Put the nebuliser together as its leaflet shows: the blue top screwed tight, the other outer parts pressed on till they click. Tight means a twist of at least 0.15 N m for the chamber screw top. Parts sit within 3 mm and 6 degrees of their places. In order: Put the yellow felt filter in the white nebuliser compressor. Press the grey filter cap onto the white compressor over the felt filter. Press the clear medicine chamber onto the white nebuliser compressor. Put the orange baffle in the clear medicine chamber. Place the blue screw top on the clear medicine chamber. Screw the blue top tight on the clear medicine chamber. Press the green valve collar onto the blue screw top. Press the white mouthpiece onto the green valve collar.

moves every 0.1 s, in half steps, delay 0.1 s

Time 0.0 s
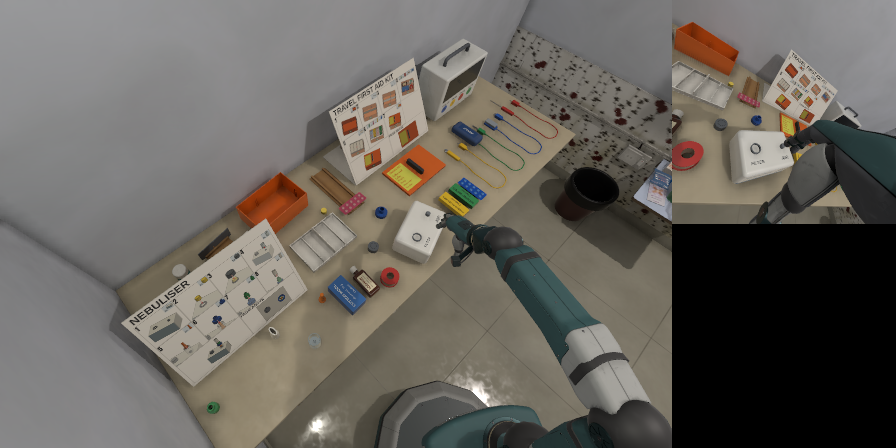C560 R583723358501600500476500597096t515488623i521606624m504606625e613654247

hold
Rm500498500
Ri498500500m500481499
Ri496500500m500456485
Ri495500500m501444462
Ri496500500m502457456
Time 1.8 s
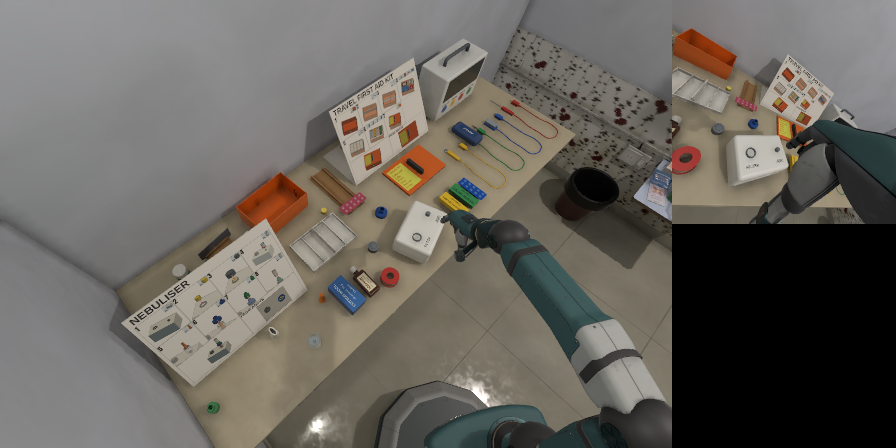C560 R583715358501600500476500597072t515488623i516605624m506544574e613647247

R500446500e501456497
R500450500e501456497
R500456500e500456500
R500458500e500456500
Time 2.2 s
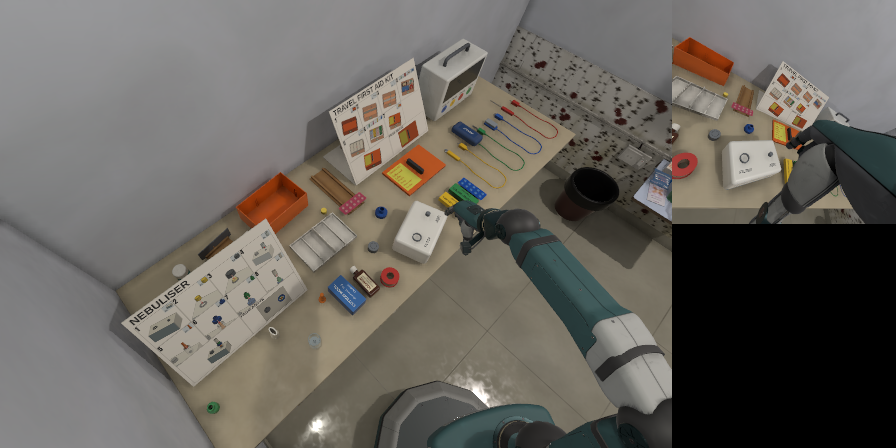C560 R583704358501600500476500597072t515488623i516605624m506544574e613638246

R500456500e500456500
R500456500e500456500
R500454500e500456500
R500458500e500456500
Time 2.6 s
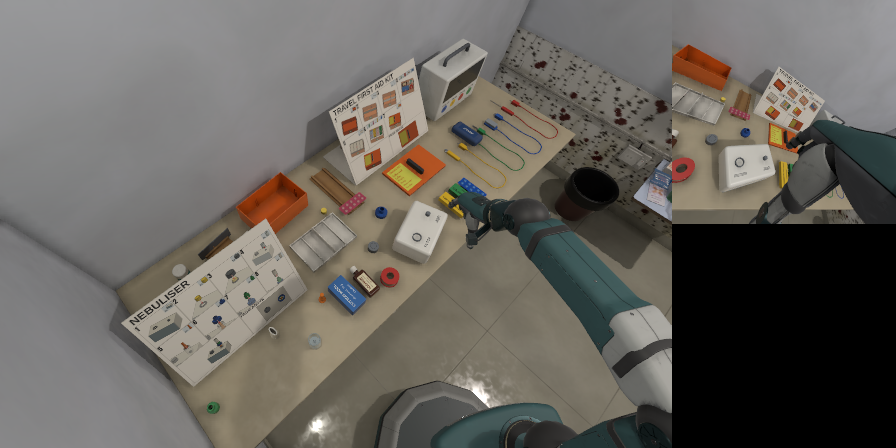C560 R583695358501600500476500597072t515488623i516605624m506544574e613628246

R500456500e500456500
R500458500e500456500
R500454500e500456500
R502456499e500456500
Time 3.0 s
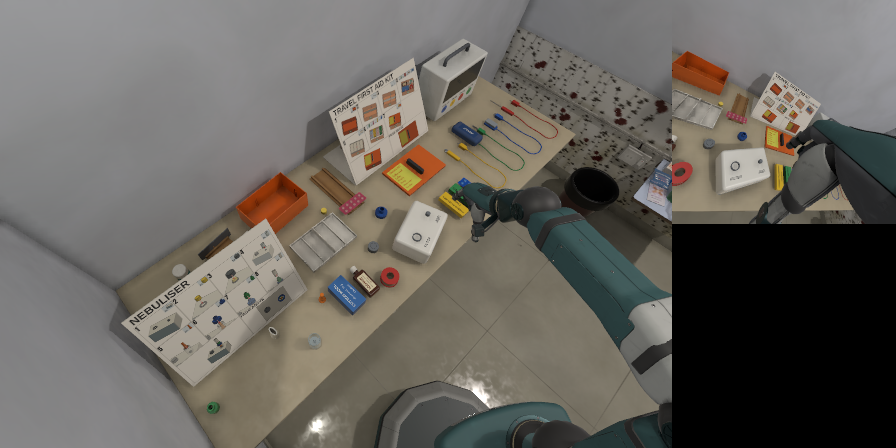C560 R583686358501600500476500597072t515488623i516605624m506544574e613619246

R502454499e500456500
R500456500e500456500
R500458500e501456502
R500458500e500456500
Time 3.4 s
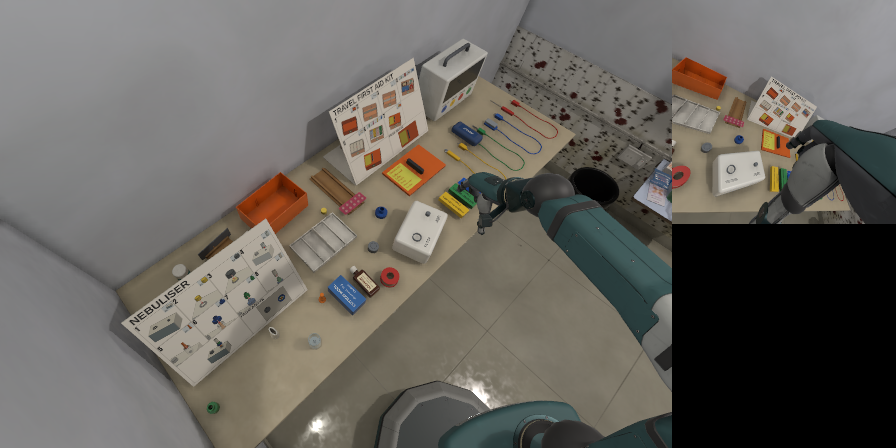C560 R583677358501600500476500597072t515488623i516605624m506544574e613610246

R501454502e500456500
R500456500e500456500
R500458500e500456500
R500456500e500456500
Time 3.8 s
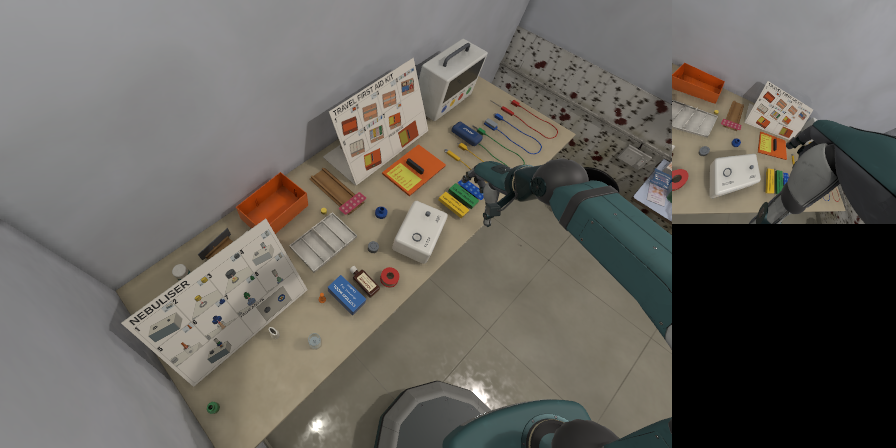C560 R583668358501600500476500597072t515488623i516605624m506544574e613601246

R500454500e500456500
R500456500e500456500
R500458500e500456500
R500458500e500456500
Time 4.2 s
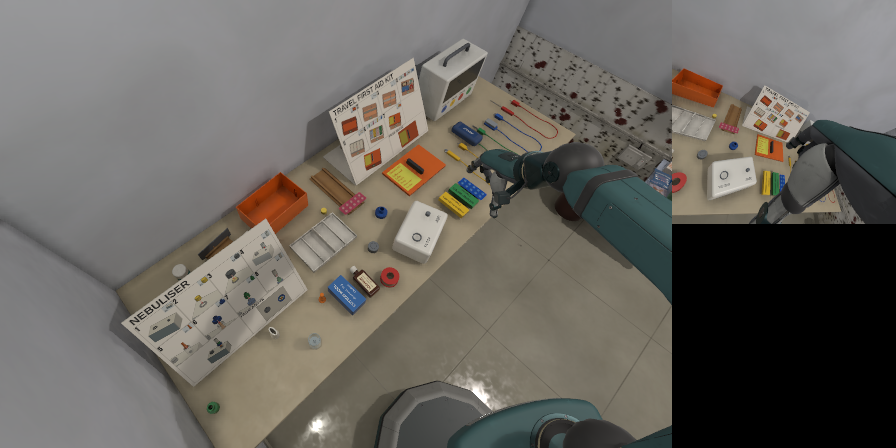C560 R583658358501600500476500597072t515488623i516605624m506544574e613592246

R500458500e500456500
R500456500e500456500
R500456500e500456500
R500454500e500456500
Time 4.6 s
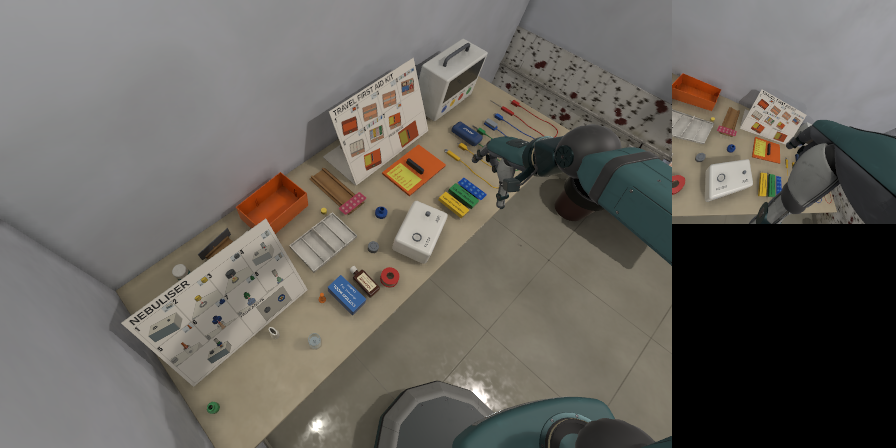C560 R583649358501600500476500597072t515488623i516605624m506544574e613582246

R500458500e500456500
R500464500e501456502
R500470500e499458503
R500478500e501470502
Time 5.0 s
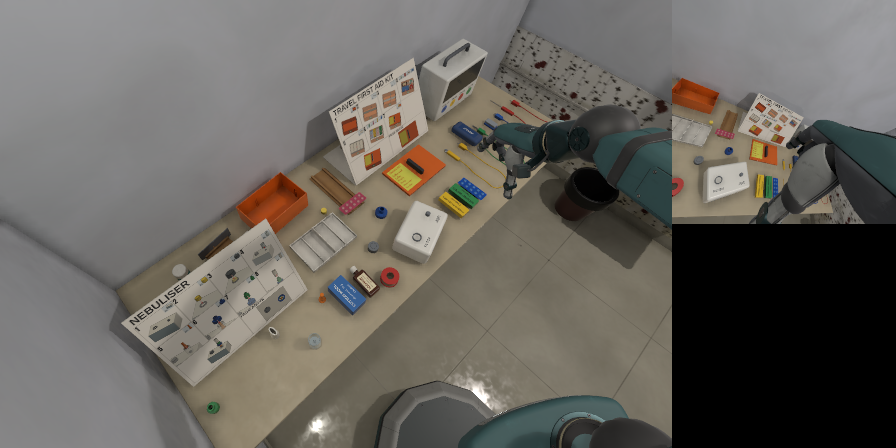C560 R583641358501600500476500597072t515488623i516605624m506544574e613573246

R500486500e500484500
hold
hold
hold
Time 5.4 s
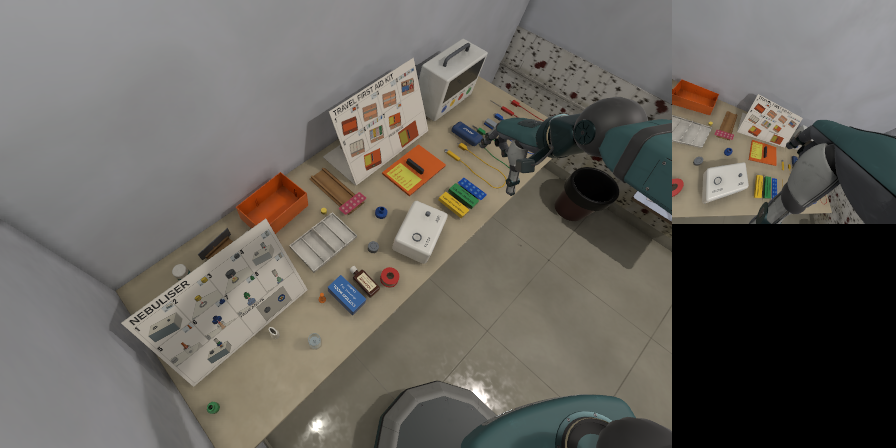C560 R583639358501600500476500597072t515488623i516605624m506544574e613569247

B503500497
B512500487
R501500502 B524499471
R502502508 B537499456
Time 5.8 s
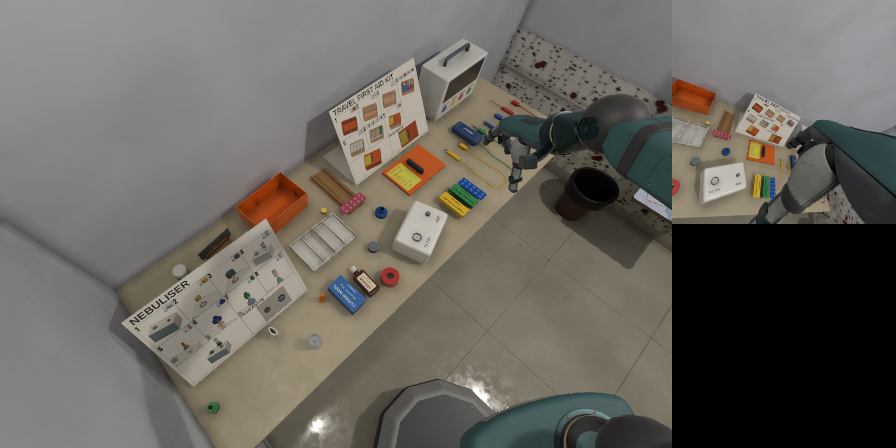C560 R586638361501600501479500598072t515488623i516605624m506544574e612569248

B548498445
R503502505 B557497435
B562496427
B565495424
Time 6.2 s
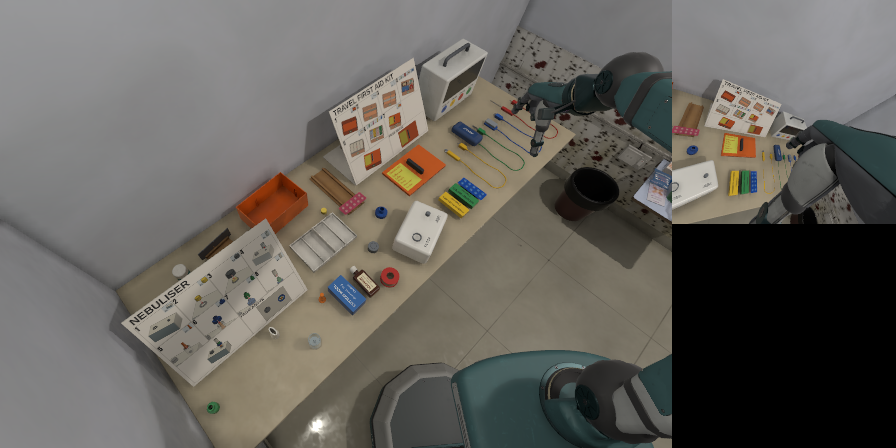C560 R606639386501600500495500600072t515488623i516605624m506544574e613569267

B565495425
B562496430
B556497438
B548497446
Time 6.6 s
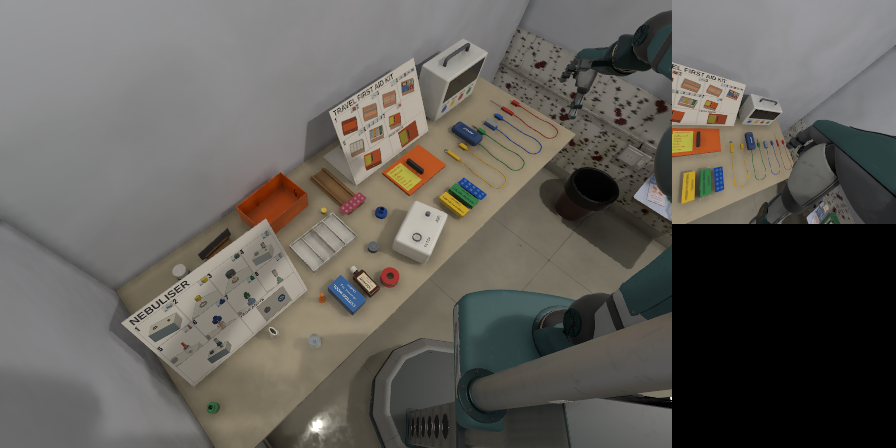C560 R638639411501600500517500599072t515488623i516605624m506544574e620569294

B537498457
B524499473
R497496495 B511499489
B507499503
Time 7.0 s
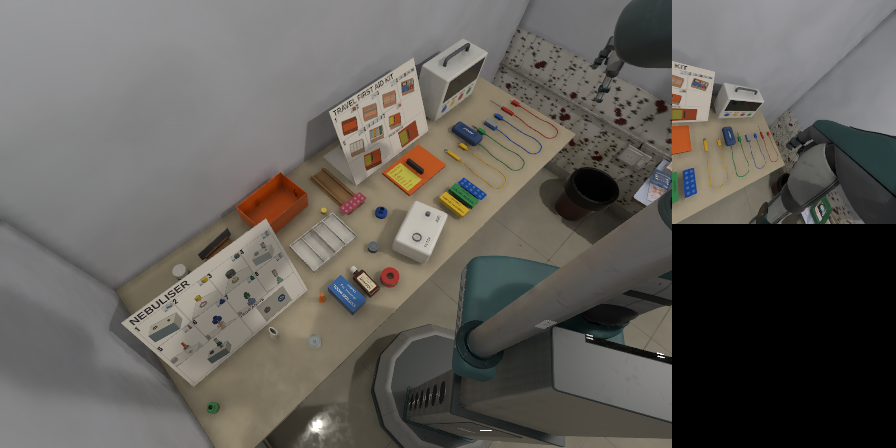C560 R656639422501600499527500596072t515488623i516605624m506544574e626569309

B513500515
B525500528
R501504511 B536501541
B546502553
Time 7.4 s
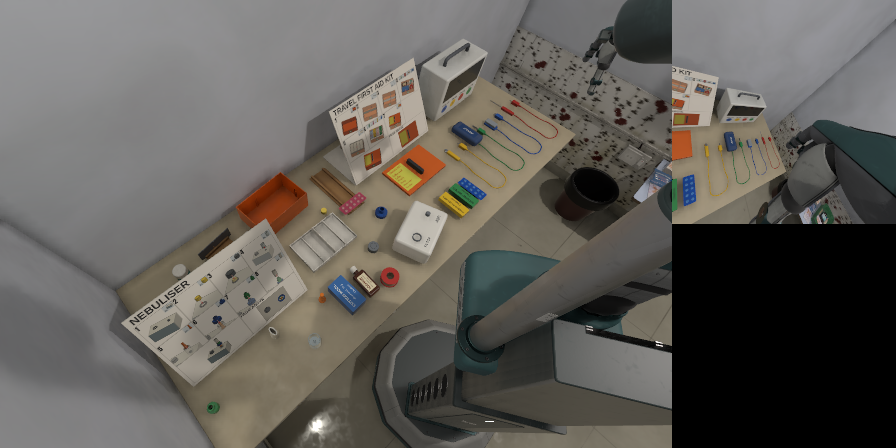C560 R651639429501600500523500597072t515488623i516605624m506544574e627569315

R496500502 B554503563
B560503569
R499502503 B565504575
B569505580
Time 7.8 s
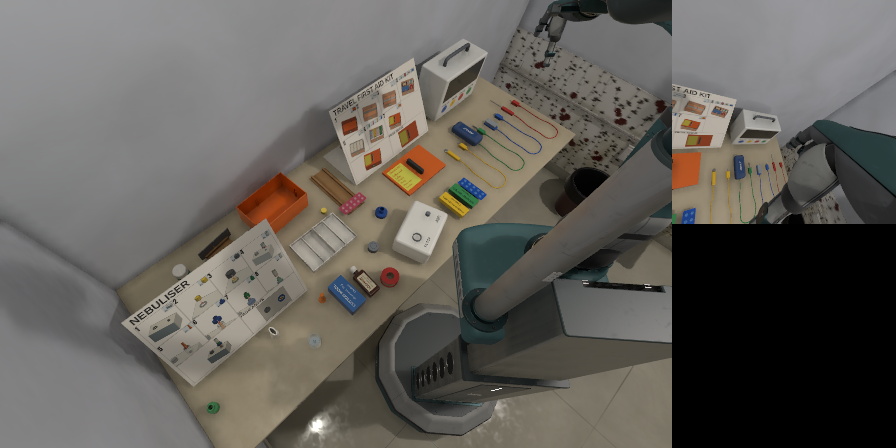C560 R628639455501600500505500600072t515488623i516605624m506544574e626569337

B570506582
B570505579
B568505575
B564505571
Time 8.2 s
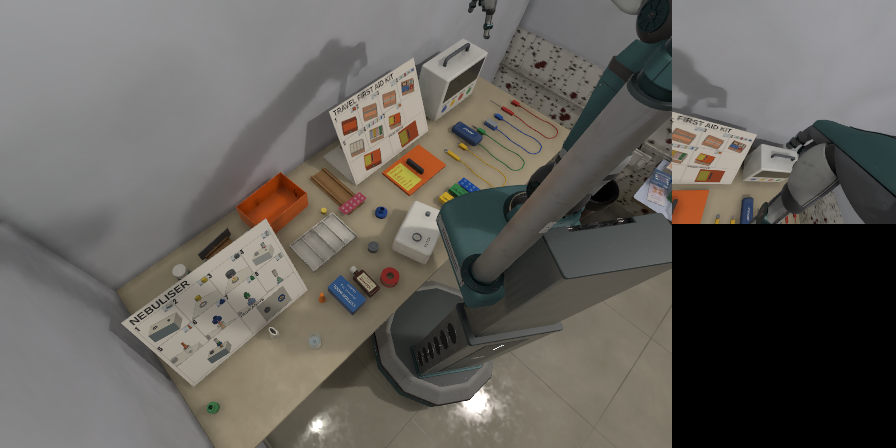C560 R594639482501600500482500598072t515488623i516605624m506544574e618569365

B557504565
B550503554
B541503545
B531502534
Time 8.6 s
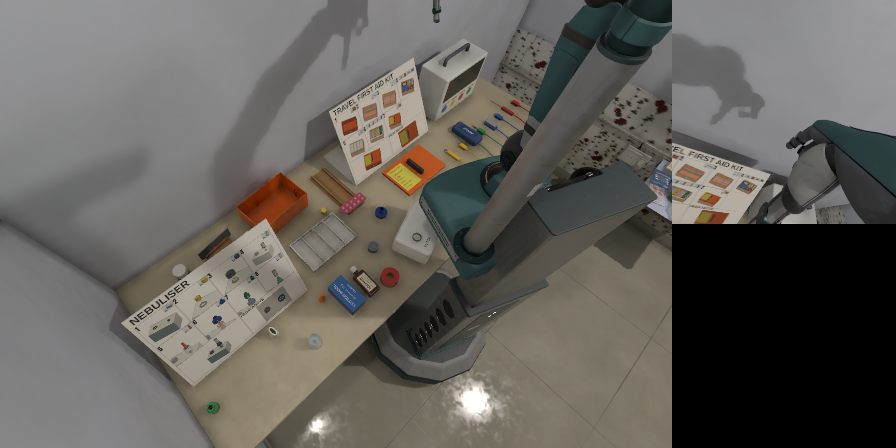C560 R562639497501600500464500593072t515488623i516605624m506544574e608569388

B520501520
R503498496 B509501508
R505498497
hold
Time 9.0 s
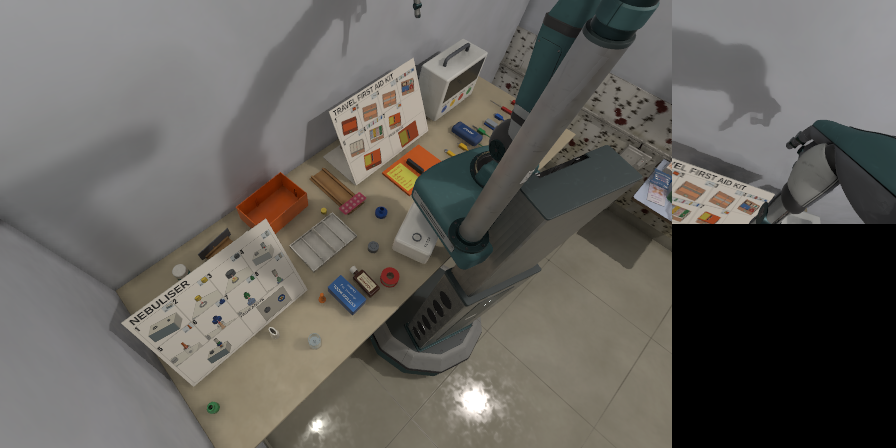C560 R553639501501600500459500591072t515488623i516605624m506544574e602569396

hold
hold
hold
hold
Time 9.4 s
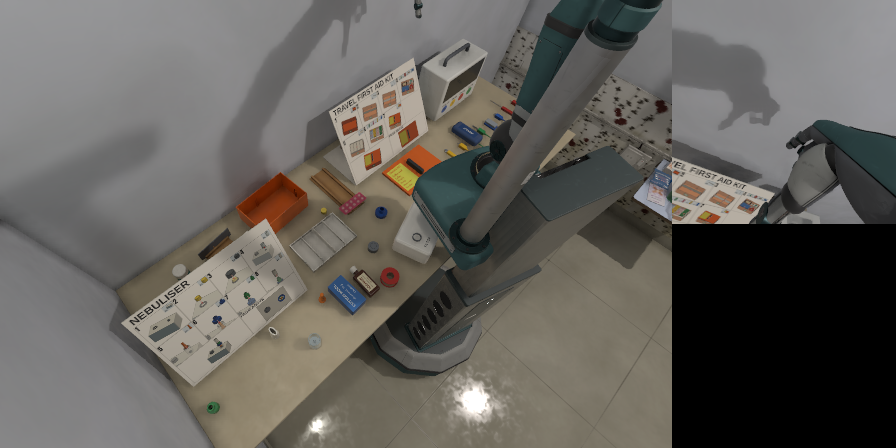C560 R553639500501600500459500591072t515488623i516605624m506544574e602569396

R490504485502494499500t500504501i500496501 B500500500
R478514469503486496500t500506502i500489503m500500499
R464538451504478496500t500504501i500492501m500499500
R458560438506474495500t500507502i500493502
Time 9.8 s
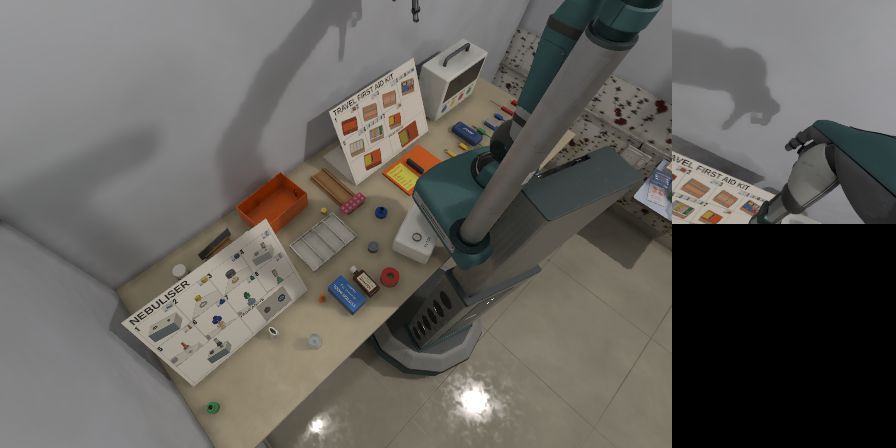C560 R550641496503600502453500588065t515492624i516599626m506544574e603569394

R455576433506472495500t500520503i500483502m500500498
R453580432506470495500t500510500i500492500m500501500
R453580432506470495500t500506499
R453580432506470495500t500500498i500501498m500500501
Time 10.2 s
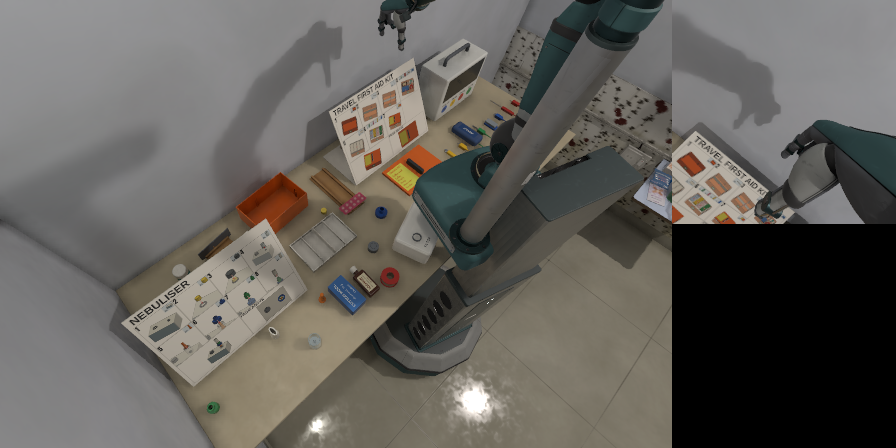C560 R542657483506600508436498577044t515506626i516585627m506544573e603569391

R452580430506470495500t500505499i500502499
R454580429507468496500t500501499i500498499
R454582429509468496500t500502500i500497500
R453582428509468496500t500502500i500497500
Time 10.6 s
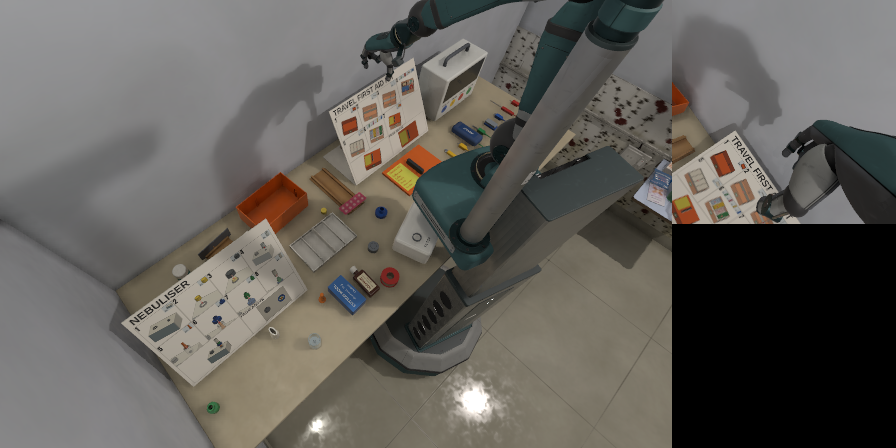C560 R533673470508599515421497561042t516508625i516586625m506544574e601569393

R453582428507468496500t500514499i500487499m500500498
R454582429507468496500t499503500i499499500m500500501
R454582429509468496500t500509499i500490499m500500499
R454582429510466497500t500495500i500506500m500500501
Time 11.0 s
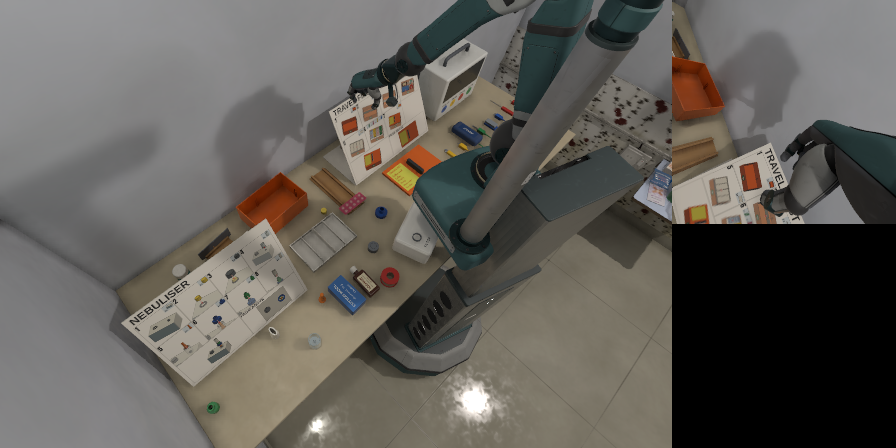C560 R524690456507597523409497541032t515515624i515579625m506544574e592571399

R454584431508468498500i500504500
R456586430508468498500
R456586430508468498500
R456584430511468499500
